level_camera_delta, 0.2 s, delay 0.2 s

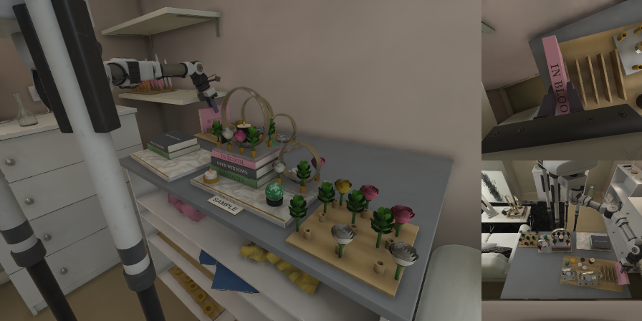R -153 236 1244, 29 93 23, 64 0 -77, 21. Base. Camera 351, -3 39 92, 100 7 0

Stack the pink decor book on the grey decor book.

R500476500500500500489 B500500500
